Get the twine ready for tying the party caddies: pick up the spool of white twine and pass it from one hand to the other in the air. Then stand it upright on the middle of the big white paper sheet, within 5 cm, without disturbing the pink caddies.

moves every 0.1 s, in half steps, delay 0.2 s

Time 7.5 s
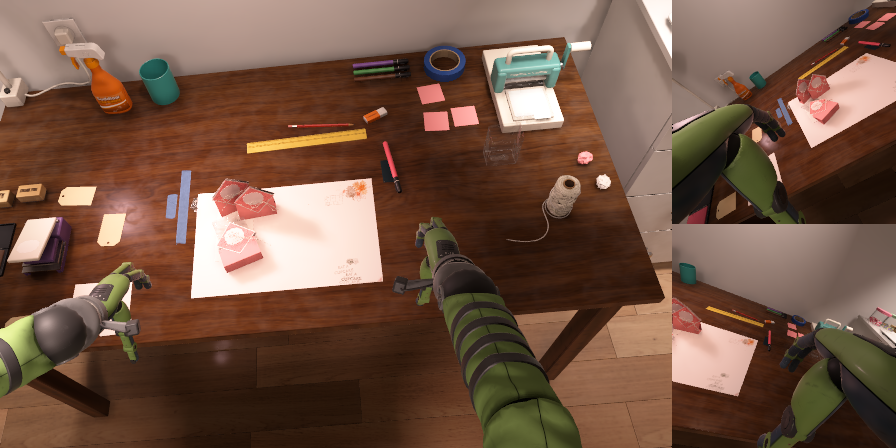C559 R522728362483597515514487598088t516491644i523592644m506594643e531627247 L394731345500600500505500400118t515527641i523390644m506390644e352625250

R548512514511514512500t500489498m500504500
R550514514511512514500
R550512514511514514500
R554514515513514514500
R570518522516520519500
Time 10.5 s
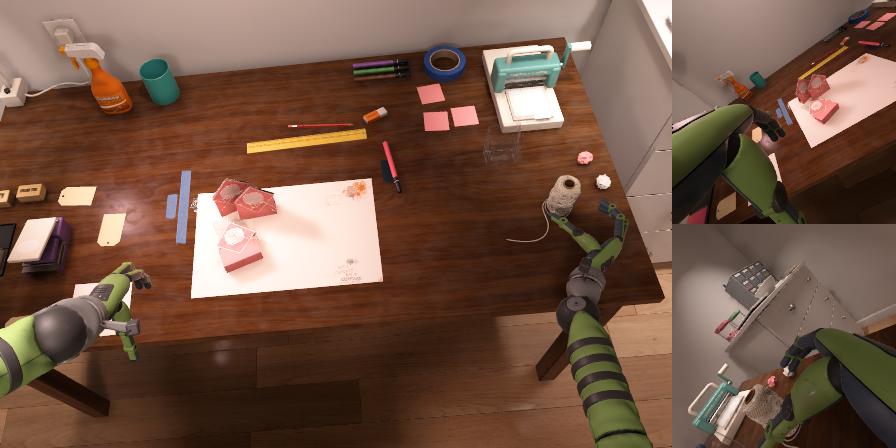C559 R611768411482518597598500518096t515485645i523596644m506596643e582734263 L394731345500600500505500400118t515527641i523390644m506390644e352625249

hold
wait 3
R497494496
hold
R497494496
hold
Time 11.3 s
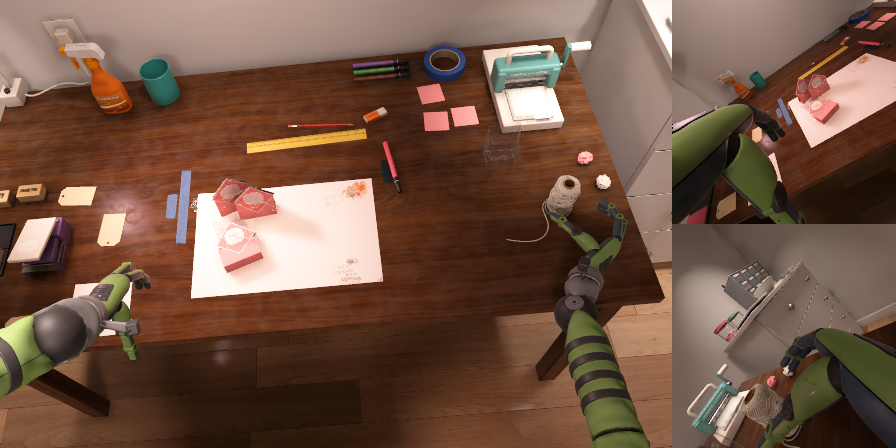C559 R611768412482518597598500518096t515485645i523596644m506596643e582734263 L394731345500600500505500400118t515527641i523390644m506390644e352625249

hold
R497500507502496500500t500501500i500496500m500496500
R498508519502490500500t500506498i500495500m500495500
R496520540502478500500i500495500m500495500
R493526557502472500500t500505499i500497500m500496500
R492532559500472500500t500504500i500498500m500498500
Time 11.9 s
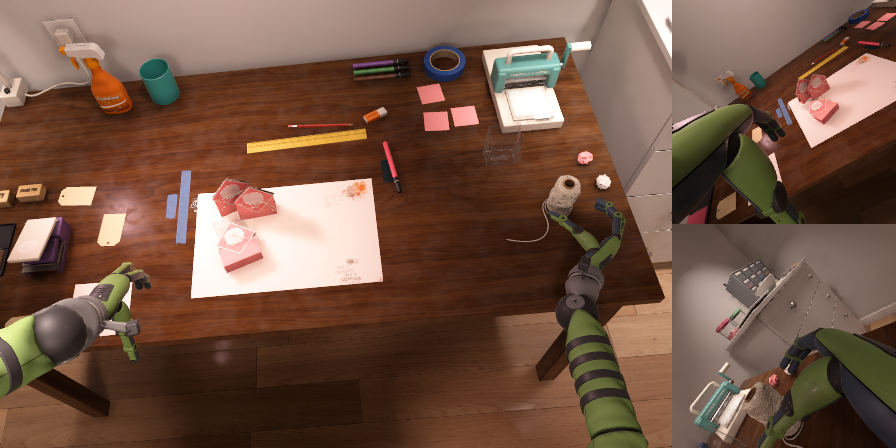C559 R610768413479517596598500521089t515488644i523592644m506592643e581735263 L394731345500600500505500400118t515527641i523390644m506390644e352625249

R491532555500476500500t500503501i500497500m500498500
R487534544498484500500t500501500i500499500m500499500
R480532539
R476526532500496500500t500505501i500495500m500495500
R477512527
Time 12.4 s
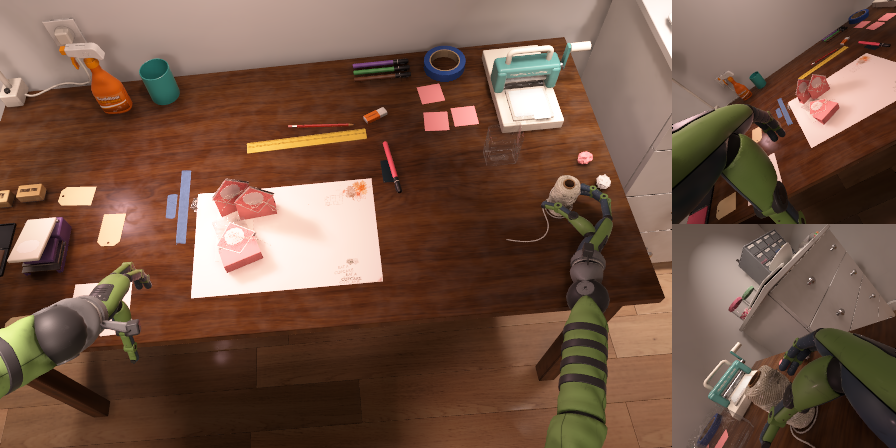C559 R607775425462517591592500538080t515493644i523588644m506589644e565754279 L394731345500600500505500400118t515527641i523390644m506390644e352625249

R483504518t500505501i500495500m500495500
Rt500505501i500495500m500495500
Rt500505501i500495500m500495500
Rt499500500i500495500m500495500
Rt500498500i500495500m500495500
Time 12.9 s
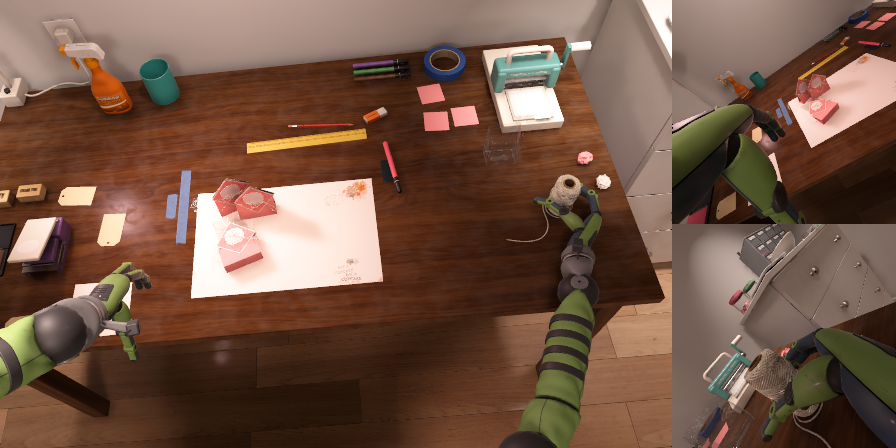C559 R604777429461517591592500539066t515500645i523581644m506581644e559755285 L394731345500600500505500400118t515527641i523390644m506390644e352625249

Ri500495500m500501500
Ri500495500m500502500
Rt500503501i500499500m500498500
Rt500509502i500496499m500495499
Rt500514503i499492498m500494499
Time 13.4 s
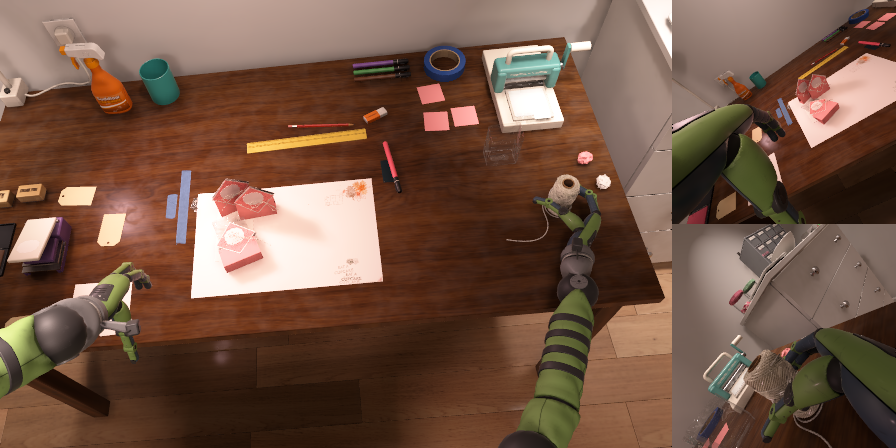C559 R604777429461517591592500539063t515499645i523575644m506579644e559755285 L394731345500600500505500400118t515527641i523390644m506390644e352625249

Rt500513502i499491498m500495499
Ri499490497m500494498
Ri499489498m500493499
Lt500498501i500503500m500503500
R497486495 L502500502502500498500t500493502i500508500m500508500
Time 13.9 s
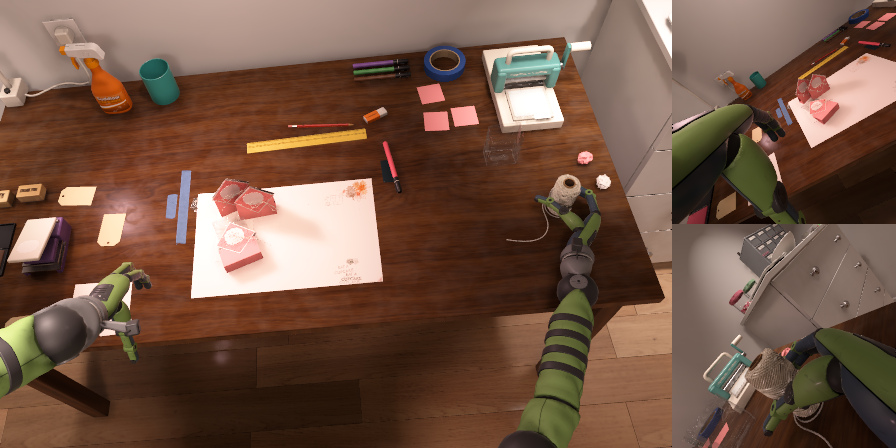C559 R604777429462517591592500539056t515504647i523574644m506577644e559755285 L394731345500600500505500400118t515527641i523390644m506390644e352625249

R494476493 L507500505503498493500t500489502i500512500m500512500
R491454488 L517504513505496487500t500490502i500512500m500512500
R484438483 L527504521506494480500t500493502i500505500m500505500
R465428479500496500500 L539508529509490474500t500498502i500505500m500505500
R444434475498492500500 L546508535510488469500t500499500
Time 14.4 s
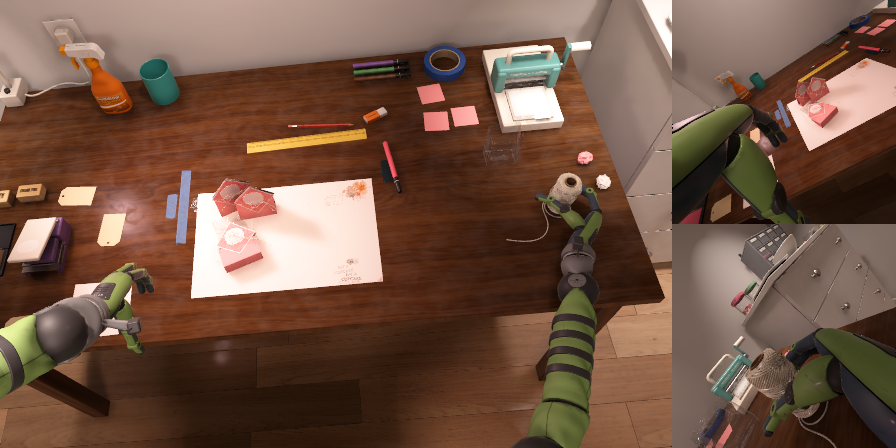C559 R604773429462517591592499539056t514504646i523574644m506576644e562754282 L396732347504600501506501400097t515516644i523404644m506404644e352625250

R417444474498486500500e558416453 L551512540513488465500t500500499m500503500
R397456475498482500500e543434462 L554512544513488465500t500499500
R381466476498478500500 L556512543513488463500t500497500
R371470478500478500500 L558512541513488463500t500493502i500504500m500502500
R365478479500476500500 L556514541513486463500t500499500i500501500m500501500
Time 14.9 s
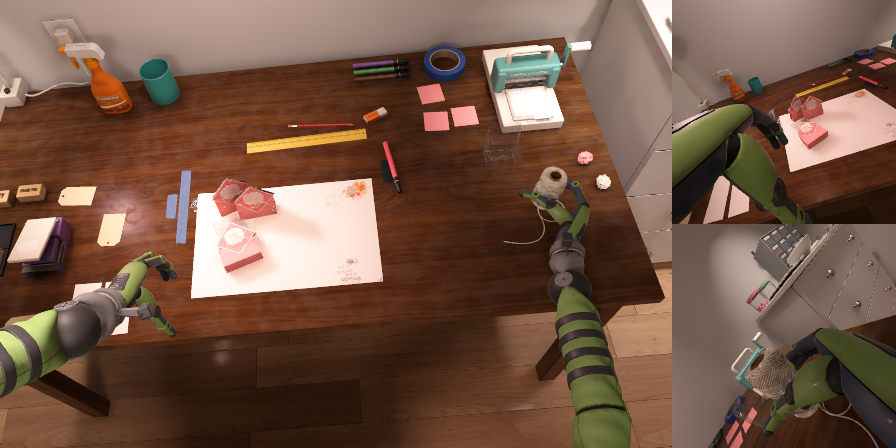C559 R589761424455517588589500545056t514504646i523574644m506576644e577736272 L407734356525596510515506401093t515515645i523407644m506407644e355627256

R361484480500476500500 L558514541512486461500t500499499
R363488480500476500500 L558514543514486460500t500500497i500498500m500499500
R361490480500476500500 L558512543514486460500
R361492480500476500500 L558512543514488460500
R361492480500476500500 L558512543514488460500
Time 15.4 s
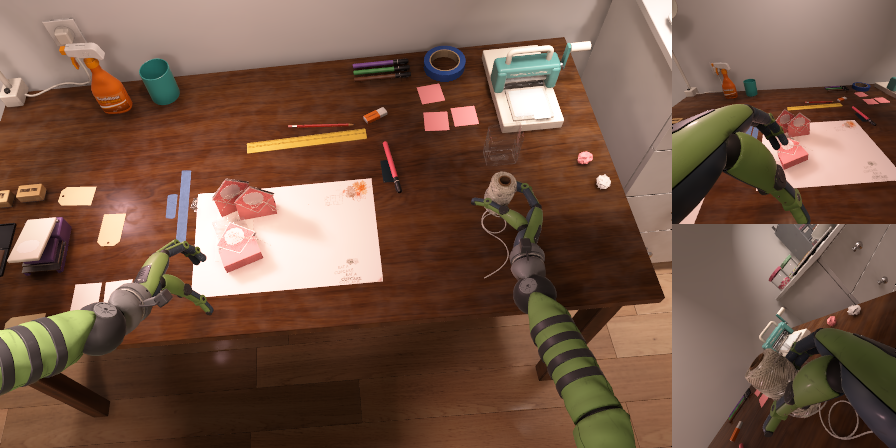C559 R561758419442517580581500559056t514504646i523574644m506576644e580729268 L420737365547585521526509404088t515511644i523408644m506408644e353633267

R361494480500476500500 L560514543514488460500
R361492480500478500500t502509501i499490498 L560514543514486460500
R361494480500478500500 L560514543514486460500
R361492480500476500500 L558514543515486462500
R361492480500476500500 L560516543513486463500
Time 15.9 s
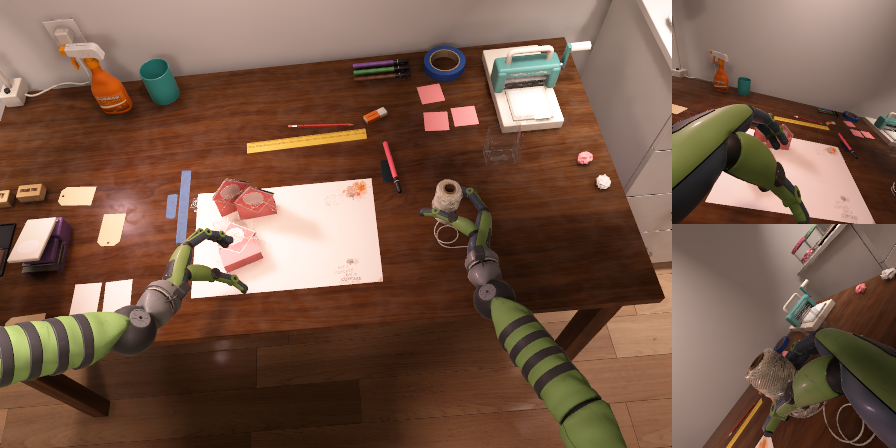C559 R533758415430517570571500571056t515504646i523574644m506576644e580726269 L434739375566567534537510408088t515510643i523408644m506408644e346648283

R361492480500476500500 L560516543513488463500e499608574
R359494480500476500500 L562518540512488461500e506614570
R361494480500478500500 L560520543514486460500e512618567
R359494480502478500500 L560518543515486462500
R363492480502478500500 L560518541513486463500
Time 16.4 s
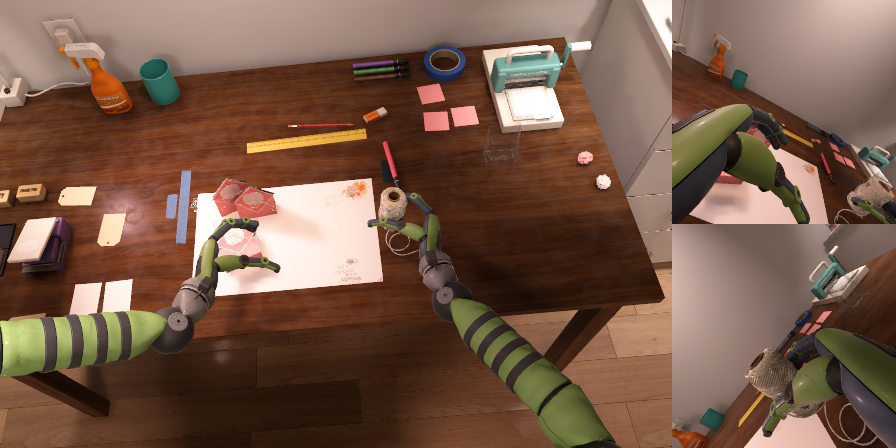C559 R504757411420517557558501581057t516503646i523574644m506576644e576725276 L447741385577545545548506412088t515510643i523408644m506408644e345668298

R372494482500478500500t500514502m500493498 L554514536511488467500
R384494483500480500500 L547514529510490471500
R411494486500484500500 L535508521508494480500
R436496489 L523506514505496487500
R466496493500494498500 L512502508504498491500
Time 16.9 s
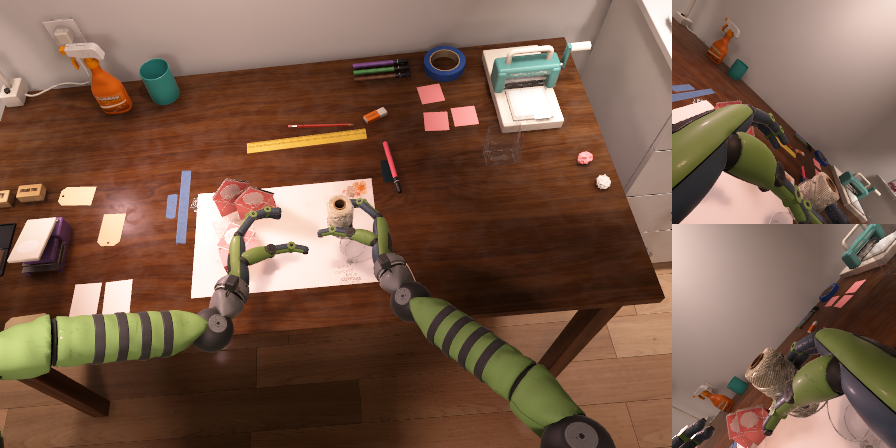C559 R477756406412517545546500589055t515505647i523574644m506576644e570724284 L459743394581522555556501417088t515510643i523408644m506408644e351688308

hold
hold
R498496498500500500500
R498496498
hold
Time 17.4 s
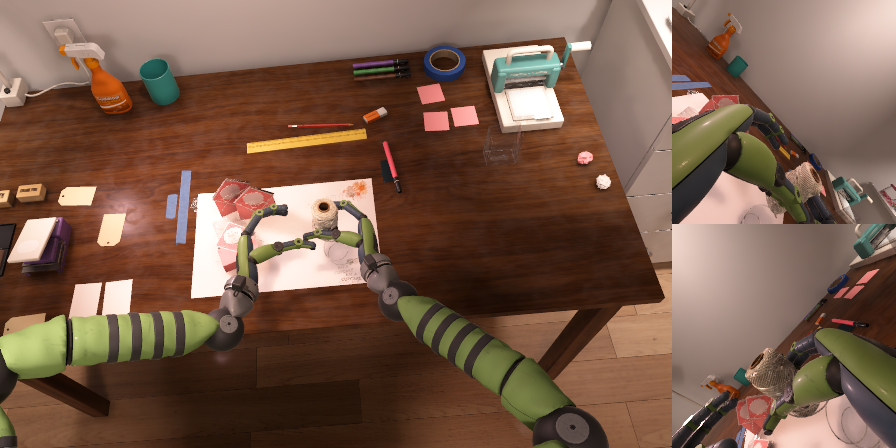C559 R471756405411517542542500591055t515505647i523574644m506576644e568724287 L461744396581517556557500418088t515510643i523408644m506408644e354694310

hold
hold
R498498498 L497496496
hold
hold
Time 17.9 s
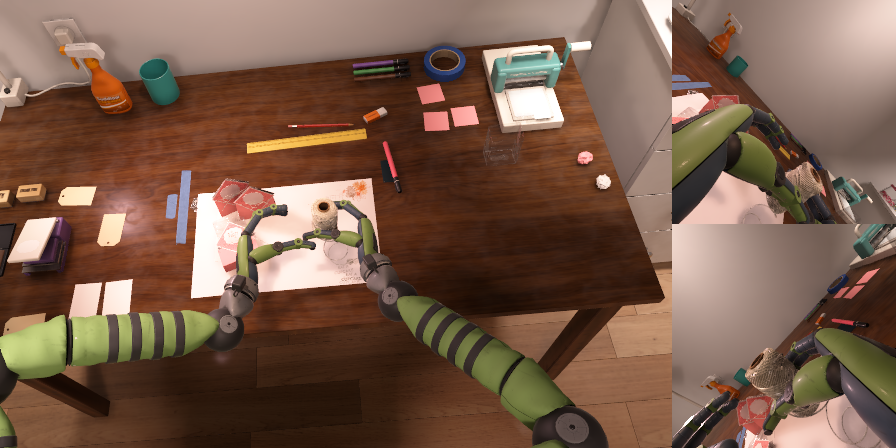C559 R471756405411517542542500591055t515505647i523574644m506576644e567724287 L461744396581517556557500418088t515510643i523408644m506408644e354694310

R498498498 L497496496
hold
hold
hold
hold
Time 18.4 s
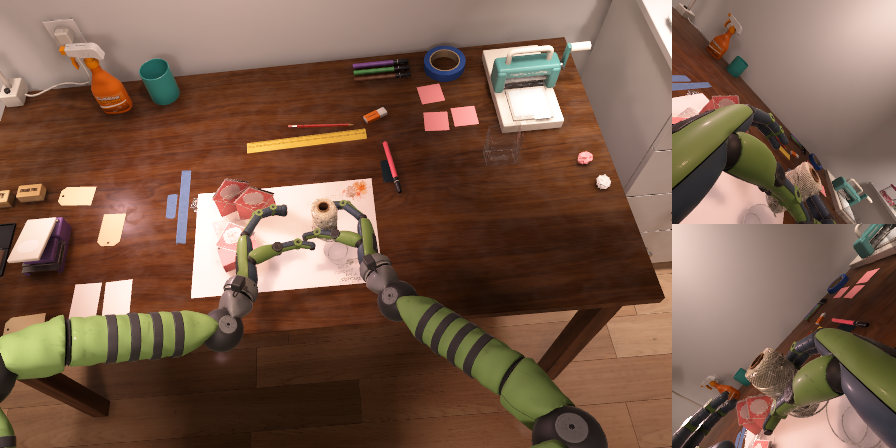C559 R471756405411517542542500591055t515505647i523574644m506576644e567724287 L461744395581517556557500418088t515510643i523408644m506408644e353694310

hold
L507500505t500499500i500502500m500502500
L517500513i500501500m500501500
L536504525t500494502i500504500m500502500
L550506534498498502500t500499500i500501500m500501500
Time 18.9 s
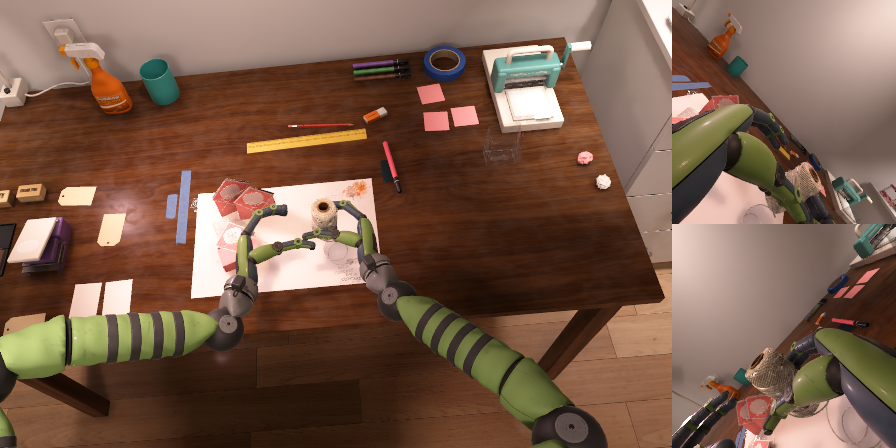C559 R471756405411517542542500591055t515505647i523574644m506576644e567724287 L462744396581517556557500418086t515510643i523409644m506408644e353694310

L559510539t500495501i500504500m500502500
L559510537t500501499i500501500
L555512527500500500500t500498501i500502500m500502500
L547508521t499498500i500503500m500503500
L535508513t499496501i500505500m500505500
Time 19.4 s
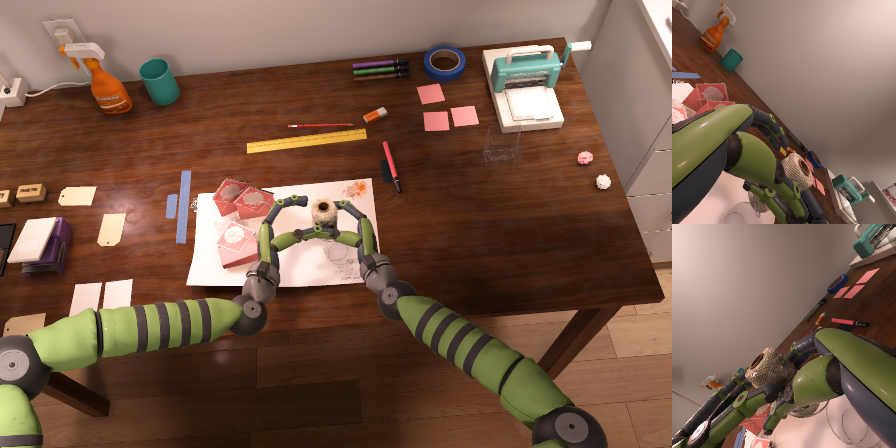C559 R471756405411517542543500591055t515505647i523574644m506576644e567724287 L472746403580518557557500418080t516506644i523412644m506411644e364697313

L524504509t500496500i500505500m500505500
Lt500496501i500505500m500505500
Lt500495501i500505500m500505500
Lt500495501i500505500m500505500
L498498498t500501500i500505500m500505500
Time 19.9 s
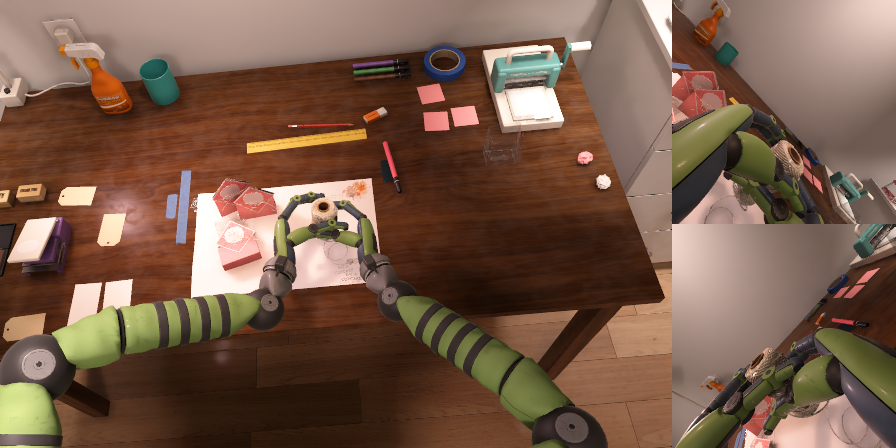C559 R471756405411517542542500591055t515505647i523574644m506576644e567724287 L479748406581518556557500418067t515501645i523419644m506418644e372701314

Li500501500m500505500
Lt500495501i500503499m500501499
Lt500488502i500506499m500502499
Lt500483503i499509499m500504499
Li499509498m500505499
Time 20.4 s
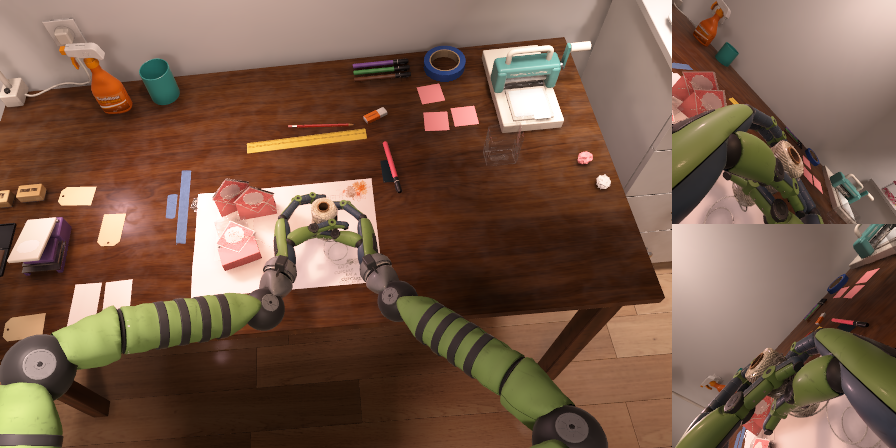C559 R471756405411517542543500591055t515506647i523574644m506576644e567724287 L479748406581518556557500418062t515499645i523423644m506422644e372701314

Lt500486502i499510498m500506499
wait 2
Rt500510501i500491498m500494498
Rt500501500i500500499m500501499
Rt500492498i500509499m500508499
Rt500489497i500512499m500510499
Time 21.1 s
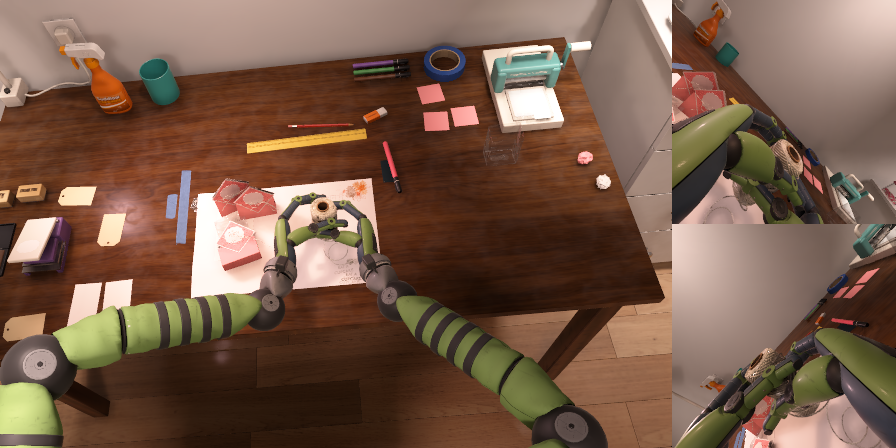C559 R471756405411517542543501590056t515505647i523575644m506577644e567724288 L479748406580518557558500418057t515494647i523423644m506421644e372701314

Rt500489497i500511500m500509500
Rt500495498i500505500m500504500
Rt500499500i500501500
hold
R502498498t500494499i500505500m500506500
R509496496t500491502i500508500m500508500
R523494493
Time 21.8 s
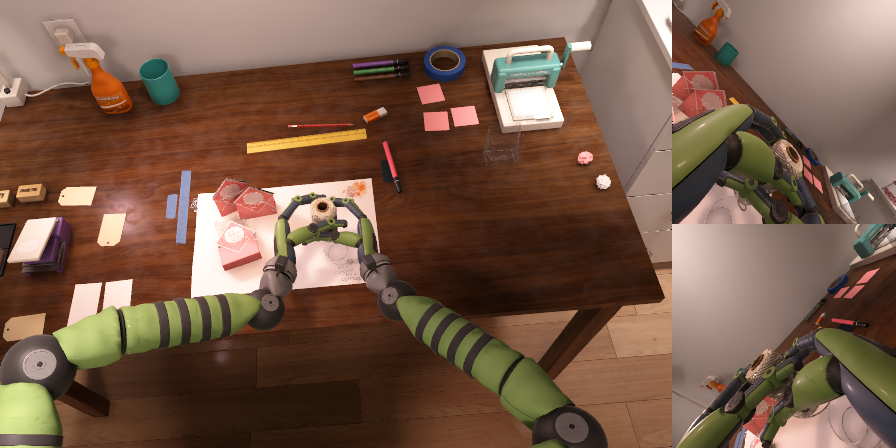C559 R471756405411517542542500591079t515494644i523588644m506588644e567724287 L478748406581518556557500418057t514494647i523423644m506421644e372701314

R541490489
R558486482t500498499 L496498499500498500500
R574484474 L490502502500496500500
R584480464 L477508507500492500500
R591480456 L460518513500486500500
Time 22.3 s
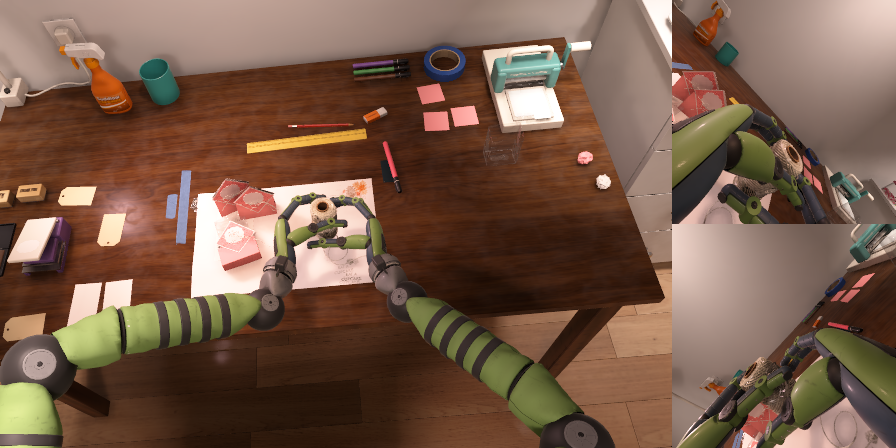C559 R478755404411517542543500590096t515485645i523596644m506596644e572724282 L478748406580518557558500418057t514494647i523423644m506421644e372701314

R595478447 L441528519500480500500e484528503
R599478438 L425536524502474500500e484532503
R597478435 L419544525502472498500
R587478439 L422546527502474498500
R571482448 L435548522500480500500
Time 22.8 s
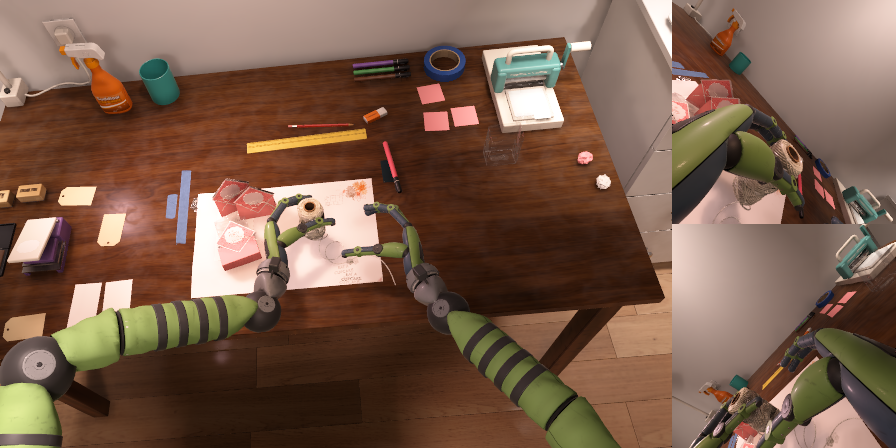C559 R498751394411517542543500590095t515485645i523596644m506596644e583724264 L468753410573518566567500426057t514494647i523423644m506421644e369705315

R549486461 L448546517500488500500
R532490475 L464538512
L475528507
R505496493 L486518503500498500500
hold
